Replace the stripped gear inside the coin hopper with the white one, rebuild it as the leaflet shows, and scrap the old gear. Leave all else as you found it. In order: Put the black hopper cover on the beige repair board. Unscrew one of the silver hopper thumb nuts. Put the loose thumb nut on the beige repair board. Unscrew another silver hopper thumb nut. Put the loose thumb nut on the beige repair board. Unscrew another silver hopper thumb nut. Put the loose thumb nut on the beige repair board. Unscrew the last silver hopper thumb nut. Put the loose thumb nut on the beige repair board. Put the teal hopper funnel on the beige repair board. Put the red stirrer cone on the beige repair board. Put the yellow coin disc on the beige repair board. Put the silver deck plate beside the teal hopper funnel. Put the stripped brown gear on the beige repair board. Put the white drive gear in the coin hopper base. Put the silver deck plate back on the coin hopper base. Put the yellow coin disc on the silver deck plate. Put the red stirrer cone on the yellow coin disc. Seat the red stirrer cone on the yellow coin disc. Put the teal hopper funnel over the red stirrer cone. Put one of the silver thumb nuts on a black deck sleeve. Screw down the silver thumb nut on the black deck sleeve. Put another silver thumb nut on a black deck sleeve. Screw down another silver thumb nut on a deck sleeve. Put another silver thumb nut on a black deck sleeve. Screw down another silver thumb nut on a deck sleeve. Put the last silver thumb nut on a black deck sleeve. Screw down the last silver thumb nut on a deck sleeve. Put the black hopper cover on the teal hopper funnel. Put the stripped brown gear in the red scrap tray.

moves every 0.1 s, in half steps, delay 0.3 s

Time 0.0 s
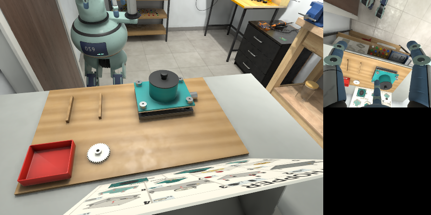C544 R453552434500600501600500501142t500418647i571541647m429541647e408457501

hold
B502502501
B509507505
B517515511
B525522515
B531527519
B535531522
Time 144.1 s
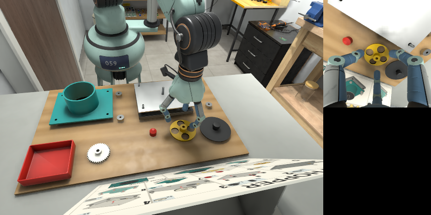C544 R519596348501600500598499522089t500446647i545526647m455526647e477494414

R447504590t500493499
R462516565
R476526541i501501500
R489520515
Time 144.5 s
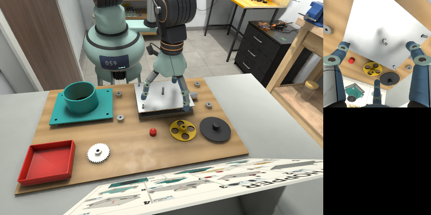C544 R507593368501600499598499522142t500420647i570540646m430541646e468478427

R497506503
hold
hold
hold
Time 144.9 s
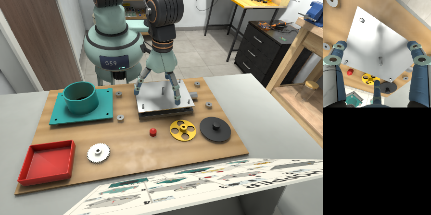C544 R504597373501600500598499522142t500418646i571541646m429541646e467477428

Rt500496498i504502498m496503498
Rt500487492i512507493m487507493
Rt500479485i520511486m480511486
Rt500479484i520511485m480511485
Rt500486488i514508488m487508488
hold
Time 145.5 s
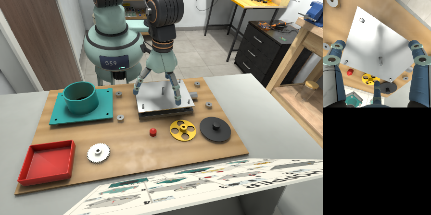C544 R504597373501600500598499522142t500412644i575544644m425544644e467477428

Rt500498498
hold
R500504500
R499526502
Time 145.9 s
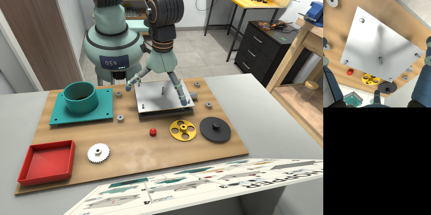C544 R504597373501600500598499522142t500391627i596555629m407554630e467477428

R499550502500498500500t500506505i494496505m506496504
R499558502t500512510i488493509m511493509
R501552503t500512509i489494508m511494508
R501530503t500513509i490495507m509495507
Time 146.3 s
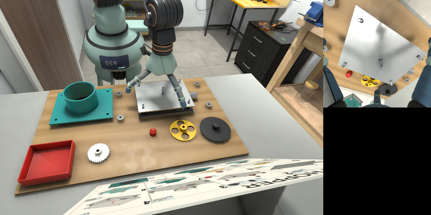C544 R504602373500600500597499523142t500392628i595554629m409553632e469479426

R499508502t500511508i502501498m502499501
Rt500502501i494498503m511495506
R502504501t500500499
R502502501i494497504
